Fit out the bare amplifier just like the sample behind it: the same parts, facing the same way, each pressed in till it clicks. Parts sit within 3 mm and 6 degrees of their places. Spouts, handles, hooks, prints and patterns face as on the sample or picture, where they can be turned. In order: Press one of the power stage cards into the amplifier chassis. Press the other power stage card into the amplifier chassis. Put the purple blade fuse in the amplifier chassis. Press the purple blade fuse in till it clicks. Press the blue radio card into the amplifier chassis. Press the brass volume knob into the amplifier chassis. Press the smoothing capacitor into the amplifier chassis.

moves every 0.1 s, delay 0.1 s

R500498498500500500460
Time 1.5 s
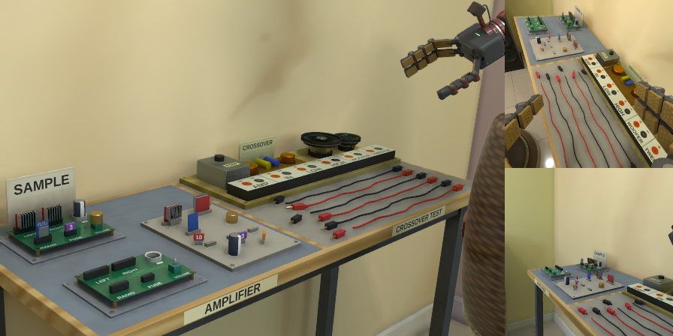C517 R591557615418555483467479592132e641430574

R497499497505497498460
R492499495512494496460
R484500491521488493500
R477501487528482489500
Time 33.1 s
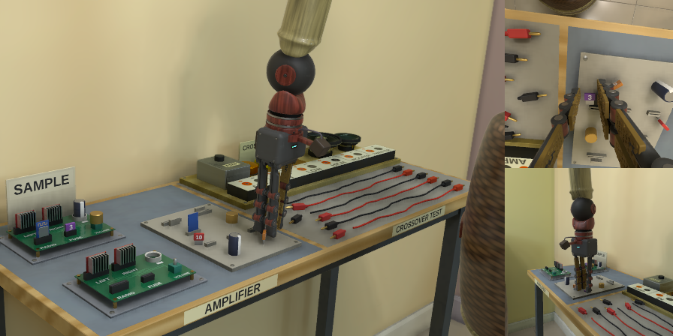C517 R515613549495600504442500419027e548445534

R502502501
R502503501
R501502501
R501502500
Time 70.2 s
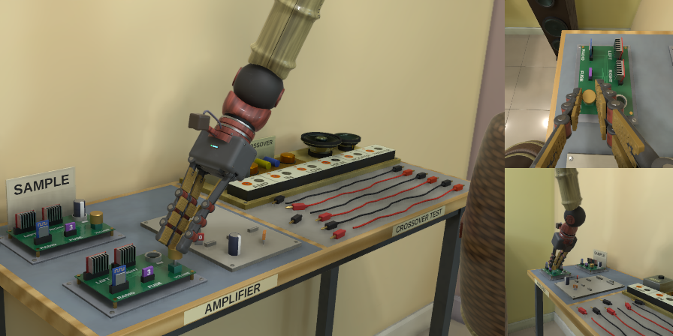C517 R476604503459578453424499565021e553457522

R502503500
R502504500
R502504500
R502505500
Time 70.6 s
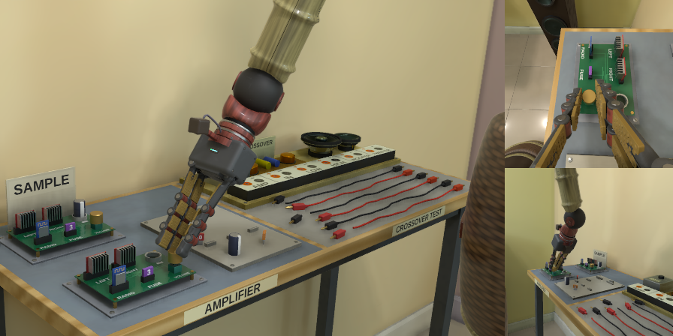C517 R476606503459578453424499565021e553459522

R503504500
R503504499
R504506499
R504508498
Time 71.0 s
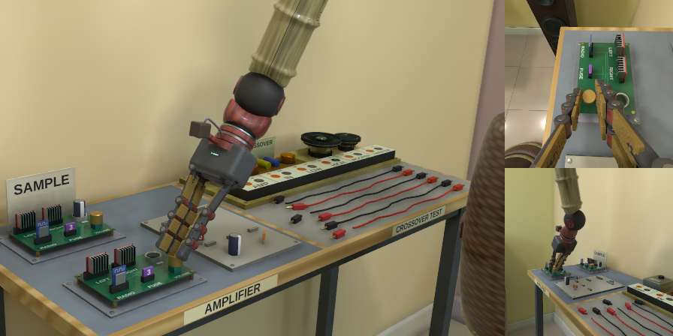C517 R476607503458578453424499565021e553460522

R505509498
R505512497
R506514497
R507516497
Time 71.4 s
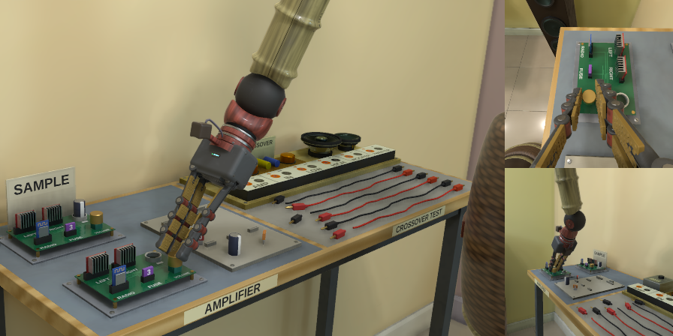C517 R476607503457577453424498565021e552461522

R501499500501500499500
hold
hold
hold
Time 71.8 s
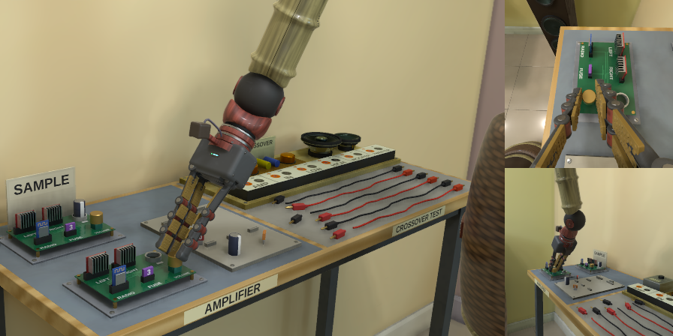C517 R476607503458578453424499565021e553460522

hold
hold
R502498500
hold
hold
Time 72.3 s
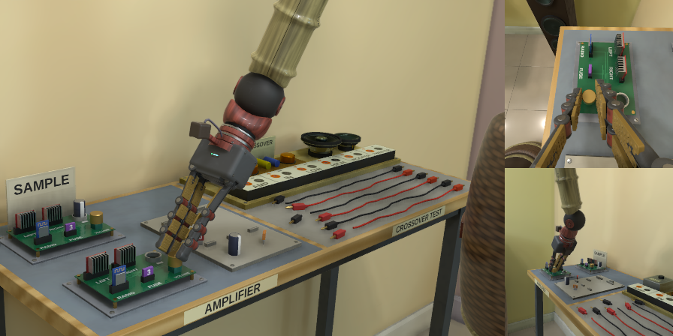C517 R476607503458578453424498565021e553460522

hold
R502498500500500500513
hold
hold
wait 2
